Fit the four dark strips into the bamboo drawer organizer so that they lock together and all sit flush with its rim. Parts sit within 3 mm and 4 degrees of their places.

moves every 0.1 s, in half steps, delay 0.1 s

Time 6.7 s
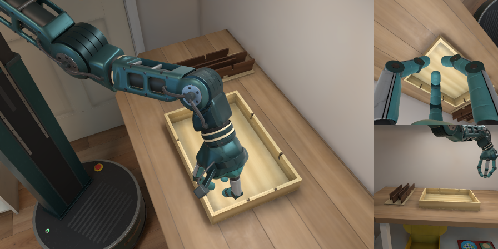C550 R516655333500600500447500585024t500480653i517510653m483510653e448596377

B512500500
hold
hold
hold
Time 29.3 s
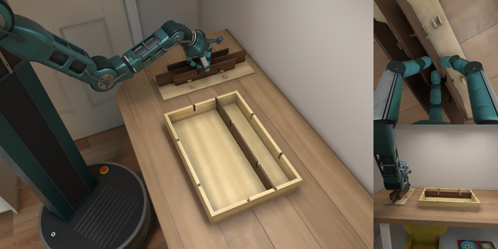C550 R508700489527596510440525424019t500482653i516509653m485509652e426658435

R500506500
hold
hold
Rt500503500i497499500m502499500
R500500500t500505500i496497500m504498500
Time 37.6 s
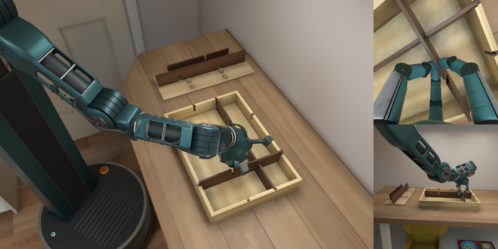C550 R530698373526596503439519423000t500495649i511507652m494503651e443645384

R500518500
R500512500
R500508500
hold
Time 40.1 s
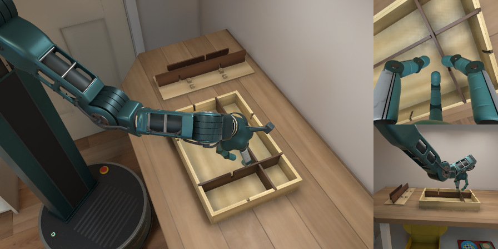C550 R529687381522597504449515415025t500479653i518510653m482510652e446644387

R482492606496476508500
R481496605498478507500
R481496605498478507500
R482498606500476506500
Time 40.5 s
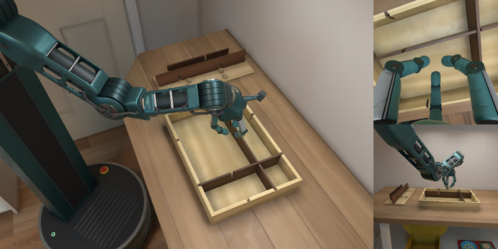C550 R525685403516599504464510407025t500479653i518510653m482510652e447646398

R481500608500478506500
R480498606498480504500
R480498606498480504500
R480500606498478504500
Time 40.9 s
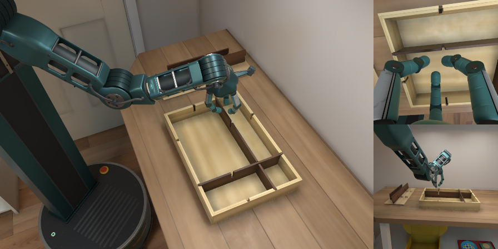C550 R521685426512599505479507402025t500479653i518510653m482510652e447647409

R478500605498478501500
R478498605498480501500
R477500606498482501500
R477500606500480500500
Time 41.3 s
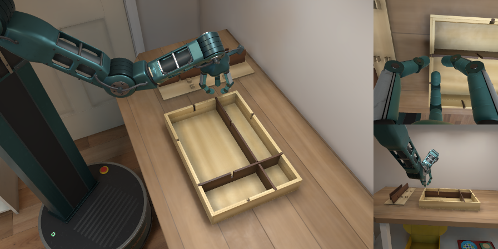C550 R516685449509599505495505400025t500479653i518510653m482510652e447646420

R474500603500480500500
R474498603499480498500
R474500606499480498500
R473502604500480497500
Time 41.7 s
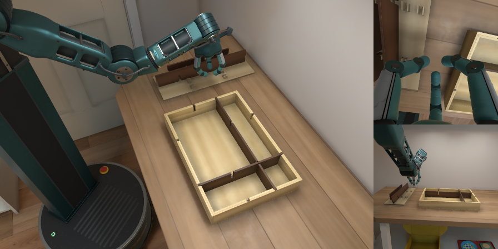C550 R511685472509599505509504401025t500479653i518510653m482510652e446642432

R473502604499480496500
R471508603498480494500
R473512598499478493500
R478524576499478493500
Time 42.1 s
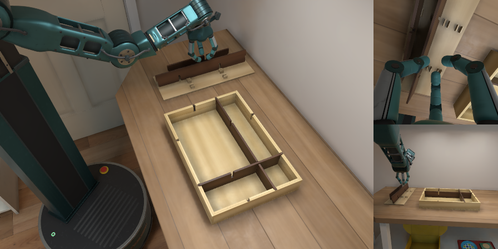C550 R505687494511599504524501403025t500479653i518510653m482510652e445637444

R485532547499480493500
R492522522500488497500
R498508507502496499500
hold
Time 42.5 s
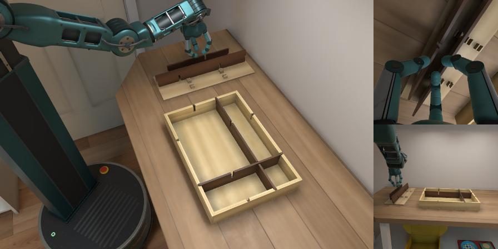C550 R502691503514599505536500407025t500479653i518510653m482510652e445634448

R499500498
hold
R502502499
R502516499
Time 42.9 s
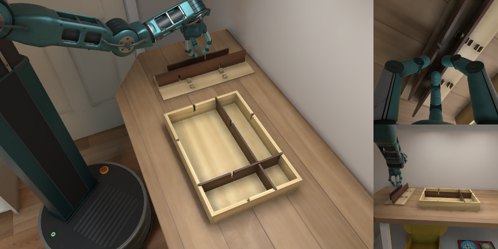C550 R502691503515599506536500407025t500479653i518510653m482510652e445635448

R502530499
R502532499
R500528500
R498526501
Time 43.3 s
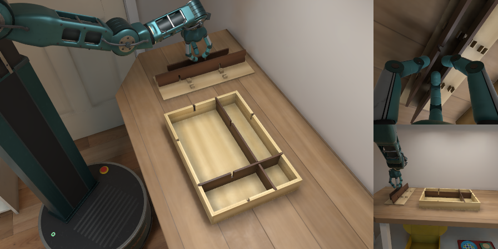C550 R503697503514599506536500407025t500479653i518510653m482510652e445634448

R498524501
R501514502
hold
hold
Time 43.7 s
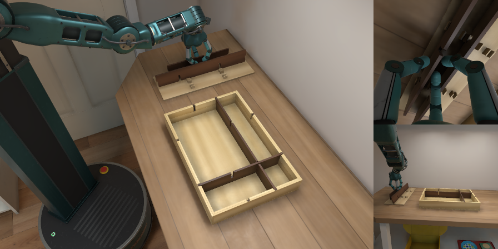C550 R502701504514599506536500407025t500479653i518510653m482510652e446633448

Rt500503500i497498500m502499500
R499500498t500505500i495497500m504498500
Rt500505500m504498500
Rt500505500i495497500m504498500
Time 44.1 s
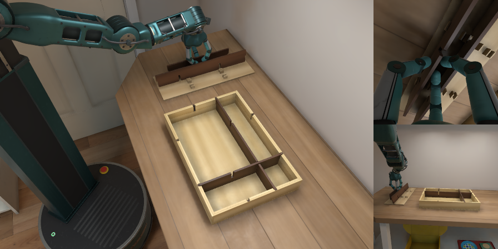C550 R502701503515599506536500407019t500483653i515509653m484509652e446633448

Rt500505500i495497500m504498500
Rt500505500i495497500m504498500
Rt500500499i494497499m504497500
Rt500499499i493496499m505497500
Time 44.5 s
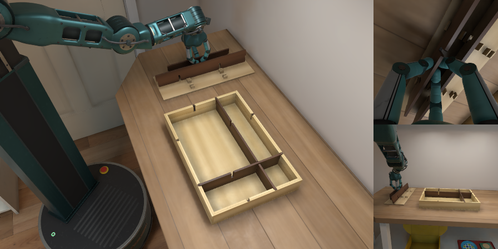C550 R502701503515599506536500407010t500486653i510506654m488507653e446633448

Rt500503499i496498498m501499499
Rt500517493i484491489m515491490
Rt500529483i472484475m527484476
Rt500535475i464479463m534480466
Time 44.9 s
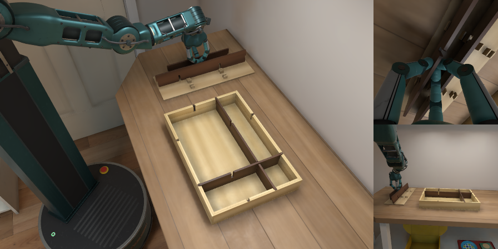C550 R502701503514599506536500407002t500487653i506503652m494504650e446633448

Ri466480466m531482470
Rm530482471
Rt500534476i467480467m531482469
hold
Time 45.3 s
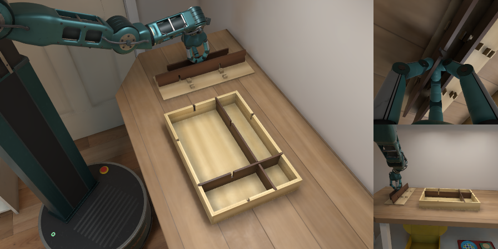C550 R502701503514599506536500407000t500487653i505503651m494503650e446633448

hold
R500490500
R500480500i468480468
R500472500
R500468500
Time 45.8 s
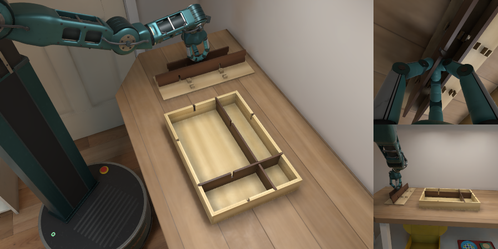C550 R502698503515599506536500407000t500487653i505503651m494503650e445634448

R500458500i468480468
R500450500i468480468
R500446500i468480468
R500448500i468480468
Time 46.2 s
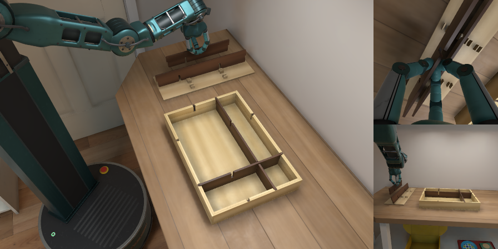C550 R502689503515599506536500407000t500487653i505503651m494503650e445635448

R500466500t500534475i468480469
Ri469480469
Ri469480469
Ri469480469
R502500496499498498500t499534475i469480469
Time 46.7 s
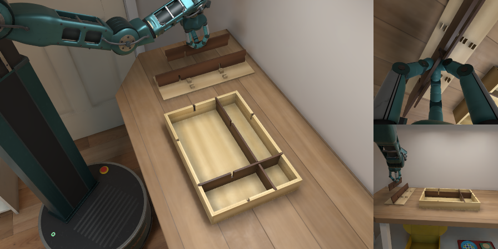C550 R502684504515599506536500407000t500487652i505503651m494503649e445634448

R513496484495492497500t499534475i469480470
R528492466491484492500t499534475i469480470m531481469
R542488444487474488500t499534475i470480470m531481469
R550484426484468484500t499534475i470480471m531481469
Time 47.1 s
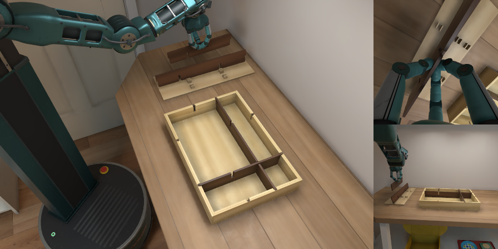C550 R507683498518598502543494410000t500487652i505503651m494503650e448631446

R553482414484464487500t499534475i470479471m531481469
R548486408487462490500t499534475i470479471m531481468
R545492404489462493500t499534475i470479471m531481468
R542500401492462494500t499534475i470479471m531481468
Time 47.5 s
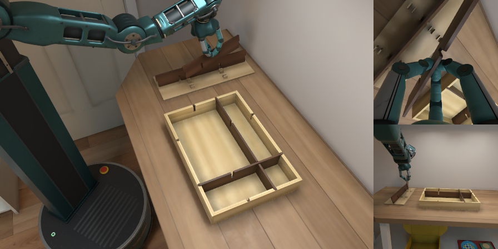C550 R516680482527596499562482424000t500487652i505503651m494503649e453628441

R542504401494460492500t499534475i470479471m531480468
R542510404493456488500t499534475i470479472m531480468
R543510414491448484500t499534475i471479472m531480468
R542506426487440482500t499534475i471479472m531480468
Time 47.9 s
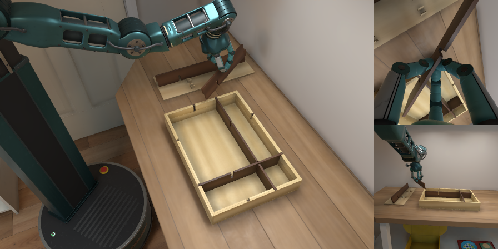C550 R526681461533594503580473447000t500487652i505503651m494503650e458626431

R539496441483436480500t499535475i471479472m531480468
R534488456480434480500t499535475i471479472m531480467
R527484467477434482500t499535475i471479472m531479467
R522478474474434485500t499535474i471479472m531479467
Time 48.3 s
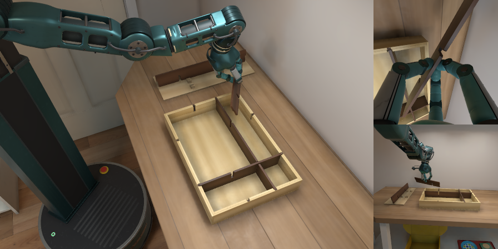C550 R535680447544589511590456498000t500487653i505503651m494503649e462621426

R516476476473434489500t499535475i471479473m531479467
R515476477471434490500t499535475i472479473m531479467
R512474477468436493500t499535475i472479473m531479467
R509474477466436494500t499535474i472479473m531479466
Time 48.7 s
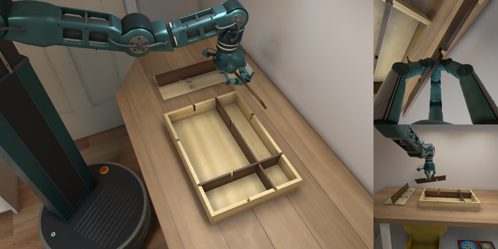C550 R539676442545588515578453542000t500487653i505503651m494503650e462619426

R509472474465436496500t499535474i472479473m531479466
R510474471462438495500t499535474i472479474m531479466
R506476466461440494500t499535474i473479474m531479466
R499480459461442497500t499535474i473480474m531479466
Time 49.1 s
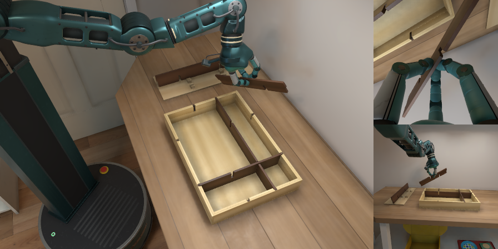C550 R541669436541591512541470586000t500487652i505503651m494503649e461622428

R480490449463444505500t499535475i473480475m531478466
R463502440468446514500t499535475i473480475m531478466
R441520440479454525500t499535474i473480475m531478465
R426536447490462535500t499535474i473480475m531478465
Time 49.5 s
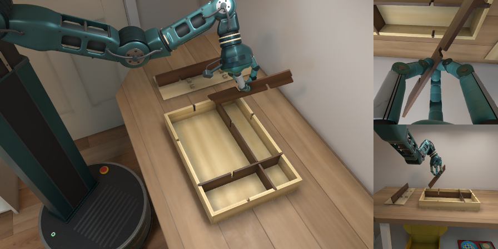C550 R536668424532595504502495600000t500487653i505503651m494503649e455634424

R420546458496466542500t499535474i474480475m531478465
R423552468499466545500t499535474i474480476m531478465
R441550476494466539500t499535474i474480476m531478465
R460548487489468533500t499535474i474480476m531478465
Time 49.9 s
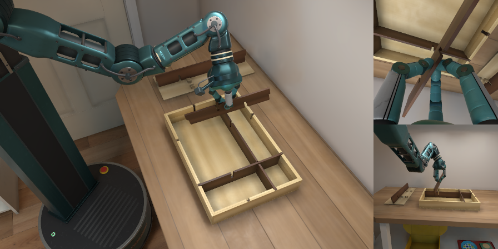C550 R518679415501600505478495597000t500487652i505503651m494503649e452640419

R482538494485472523500t499535474i474480477m531478465
R496526498485480513500t499535474i475480477m531478465
R500512500491488505500t499535474i475480477m531478464
R501504502t499535474i475480477m531478464
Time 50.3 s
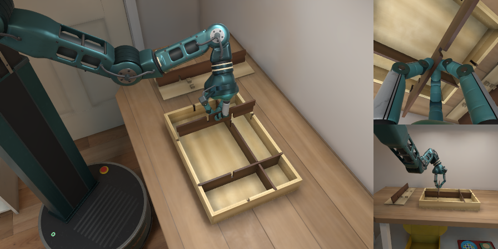C550 R514686414486599494461500592000t500487652i505503651m494503649e452640421

Rt499535474i475480477m531478464
Rt499535474i475480478m531478464
Rt499535474i475480478m531477464
R500506500499504498500t499535474i476480478m531477464
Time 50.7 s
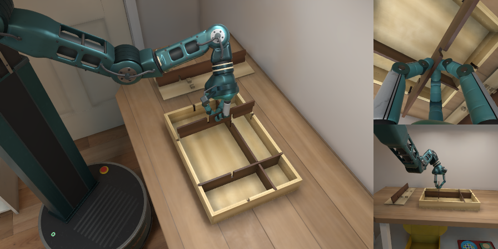C550 R515686414486599494460500592000t500487652i505503652m494503649e452640421

R499512498t499535474i476480478m531477464
R499514498500504500500t499535474i476480478m531477464
R500514500t499535474i476480479m531477464
R500514500t499535474i476480479m531477464
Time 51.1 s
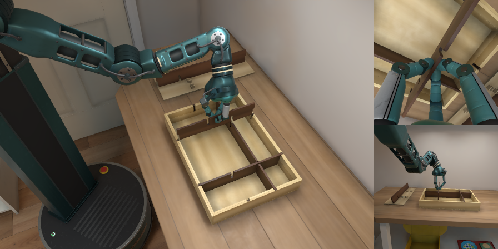C550 R514689414486599494463501593000t500487652i505503652m494503649e452640421

R500514500t499535474i477480479m531477463
R500510500t499535474i477480479m531477463
Rt499535474i477480479m531477463
Rt499535474i477480480m531477463
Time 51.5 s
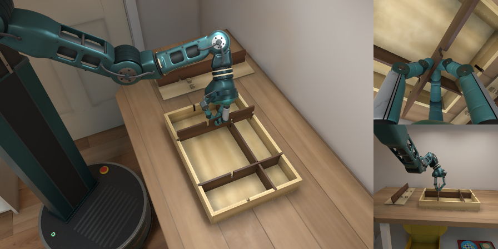C550 R515691414486599494463501593000t500487652i505503652m494503649e451640421

Rt499535474i477480480m531477463
R500500500t499535474i477480480m531477463
R498510501500498503500t499535474i478480480m531477463
R498520501500496506500t499535473i478480480m531477462
R500524500t499535473i478480480m531477462
R500522500500500500500t499535474i478481481m531476463
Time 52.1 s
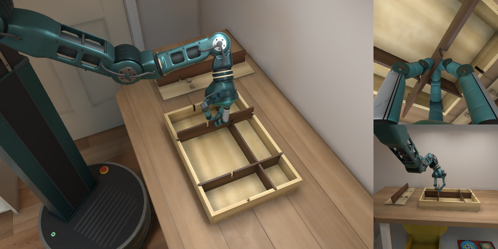C550 R514694414484598493461500592000t500487652i506503652m494503649e452639422

R502514499t499535474i478481481m531476463
R503506500t499535474i478481481m531476462
R500504500t499535474i479481481m531476462
R496504501t499535474i479481481m531476462
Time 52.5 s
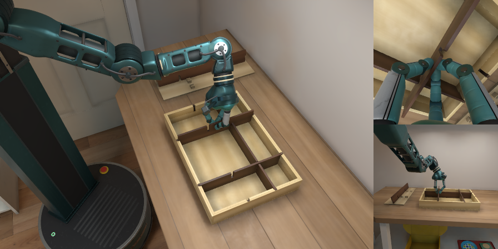C550 R515697414484598493461500592000t500487652i506503652m494503649e452639422

R497504500t499535474i479481482m531476462
R500502500t499535474i479481482m531476462
Rt499535474i479481482m531476462
Rt499535474i480481482m531476462
